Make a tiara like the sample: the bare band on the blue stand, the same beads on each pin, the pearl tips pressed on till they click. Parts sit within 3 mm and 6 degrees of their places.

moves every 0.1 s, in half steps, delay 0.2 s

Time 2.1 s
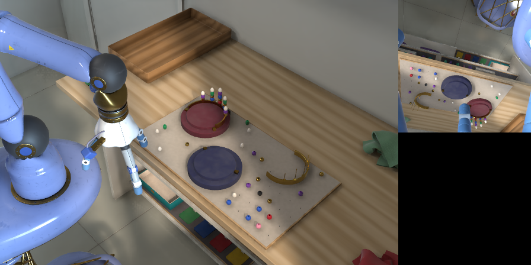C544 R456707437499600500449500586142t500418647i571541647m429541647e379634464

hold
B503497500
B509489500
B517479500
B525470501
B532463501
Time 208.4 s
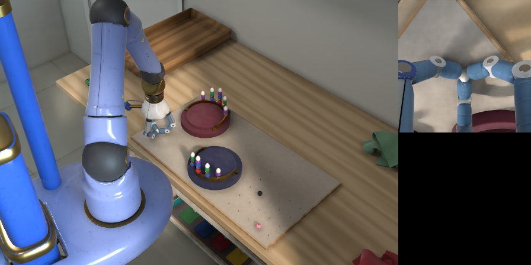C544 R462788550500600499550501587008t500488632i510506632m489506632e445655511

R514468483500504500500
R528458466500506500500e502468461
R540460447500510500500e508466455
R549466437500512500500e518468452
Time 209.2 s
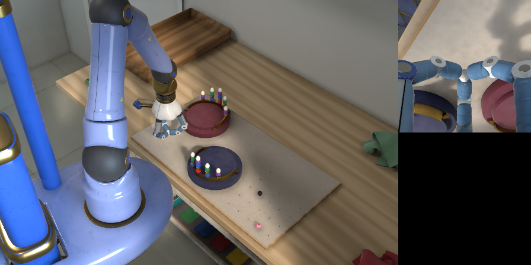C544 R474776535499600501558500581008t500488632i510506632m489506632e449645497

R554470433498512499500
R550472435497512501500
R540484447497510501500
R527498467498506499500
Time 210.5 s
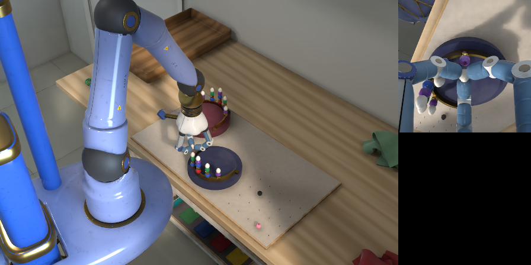C544 R492768511500600500570500572008t500488632i510506632m490505632e455639482

R500510500
R500512500
R500512500
R500514500
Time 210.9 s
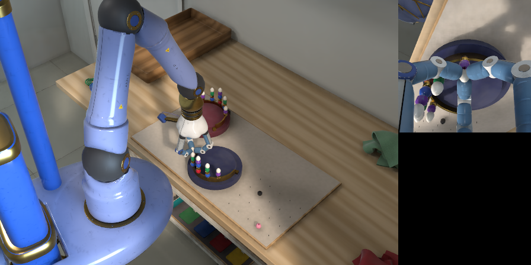C544 R492771511500600499570501572007t500488631i510506631m490506631e457640484

R500512500
hold
R500504500
R500502500
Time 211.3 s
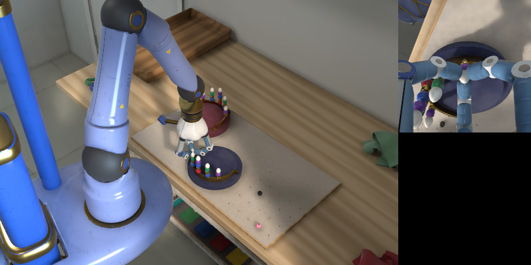C544 R492773511500600500570500571007t500488631i510505631m490505631e458641486

R501498498
R501496498
R500496500
hold
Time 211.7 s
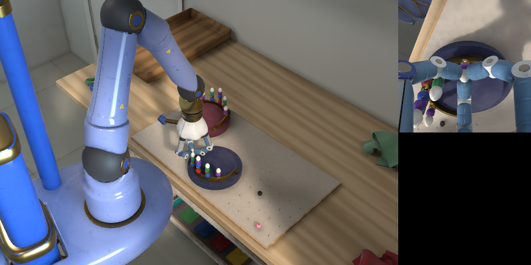C544 R492773511500600500570500572007t500488631i510505631m490505631e458641485

hold
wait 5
Rt500504498i495497497m506497497
Rt500501500i499500500m501500500
Rt500499500i501500500m499500500
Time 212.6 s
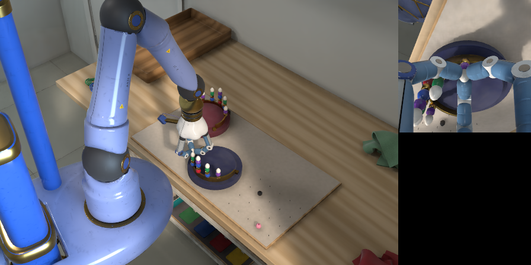C544 R492772511500600500570500572007t500488631i510505631m490505631e457641485

Rt500498499i501501499m499501499
Rt500498499i501501499m498501499
Rt500497499i502501499m498501499
Rt500492500i508504500m493504500
Rt500491501i509505501m491505501
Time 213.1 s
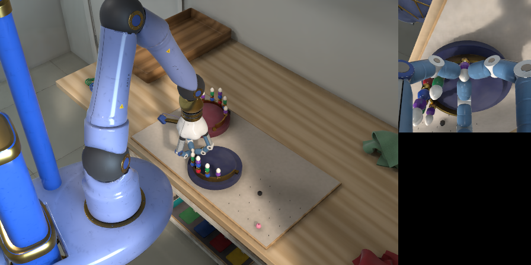C544 R492772511500600500570500572011t500486631i512507632m488506632e457640485

hold
Rt500496501
hold
Rm499501500
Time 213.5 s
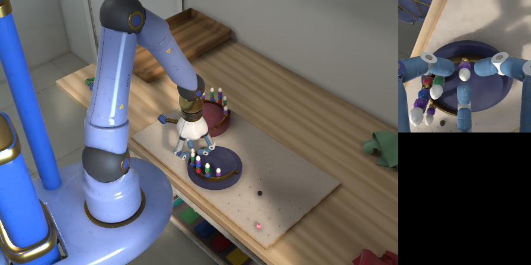C544 R492772511500600500570500572029t500477632i520511632m481511632e457640485

hold
R500502500
hold
hold
R501488498
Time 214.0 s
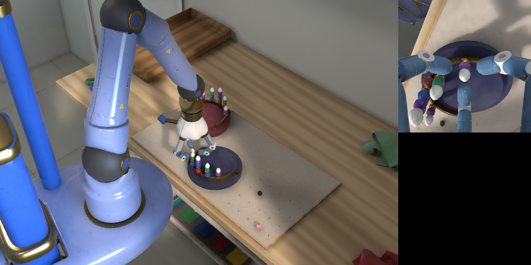C544 R492773511500600500570500572033t500475632i521512632m479512632e457641485

R501466498
R500446500
R498434499
R497430498
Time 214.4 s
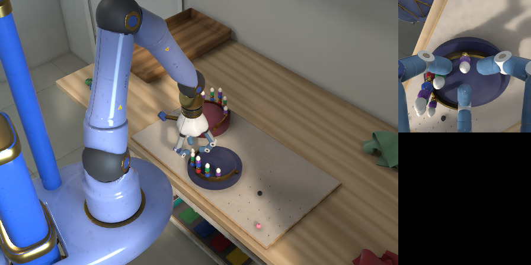C544 R492769511500600500570500571033t500475632i521512632m479512632e456639482

R493428493
R484430484
R471440471
R466454468
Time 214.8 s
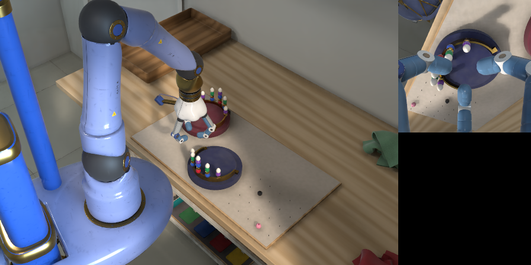C544 R491752510500600500570500572033t500475632i521512632m479512632e450635468

R472468474
R481480482
hold
hold
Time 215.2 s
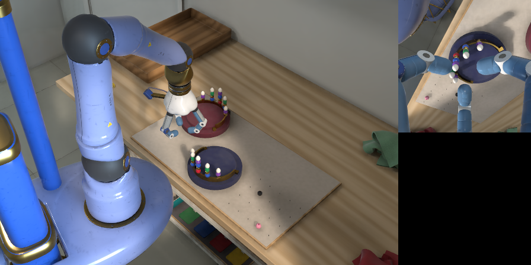C544 R485743504500600500570500572033t500475632i521512632m479512632e446633450

R500500500
hold
hold
hold
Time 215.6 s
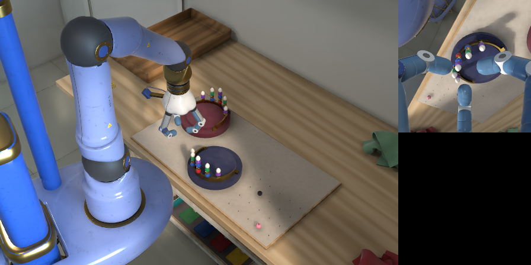C544 R484742503500600500570500572033t500475632i521512632m479512632e446633448

hold
hold
hold
hold
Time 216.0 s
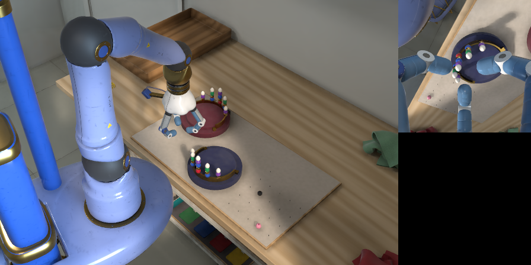C544 R484742503500600500570500572033t500475632i521512632m479512632e446633448

hold
hold
hold
hold
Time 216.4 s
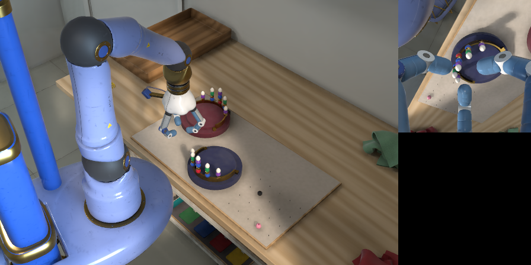C544 R484742503500600500570500572033t500475632i521512632m479512632e446633448

done
